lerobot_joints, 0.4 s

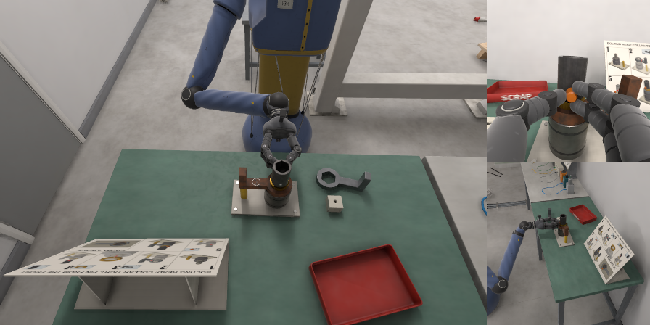R joints 39 27 -60 116 56 -52 99, 901 -66 996, 100 3 -1, 3 -100 0, 6, tips 0 -15 176, 15 14 178, -15 13 178. Torso joints 600. Base. Camera 1331 -135 1634, -56 -6 -83, -7 100 -2
{"j1.pos": 39.5, "j2.pos": 27.2, "j3.pos": -60.3, "j4.pos": 116.4, "j5.pos": 55.8, "j6.pos": -52.3, "j7.pos": 98.6, "grip.pos": 4, "thumb_x.pos": 0.0, "thumb_y.pos": -14.8, "thumb_z.pos": 176.1, "index_x.pos": 15.2, "index_y.pos": 14.3, "index_z.pos": 177.7, "middle_x.pos": -15.2, "middle_y.pos": 13.3, "middle_z.pos": 177.6, "t1.pos": 600.4, "forward.pos": 0.0, "left.pos": 0.0, "turn_left.pos": 0.0}

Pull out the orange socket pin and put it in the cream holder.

{"j1.pos": 38.1, "j2.pos": 27.3, "j3.pos": -61.3, "j4.pos": 120.0, "j5.pos": 61.1, "j6.pos": -52.2, "j7.pos": 93.0, "grip.pos": 0, "thumb_x.pos": 0.0, "thumb_y.pos": -7.3, "thumb_z.pos": 173.1, "index_x.pos": 15.2, "index_y.pos": 8.9, "index_z.pos": 175.9, "middle_x.pos": -15.2, "middle_y.pos": 8.2, "middle_z.pos": 175.9, "t1.pos": 599.6, "forward.pos": 0.0, "left.pos": 0.0, "turn_left.pos": 0.0}
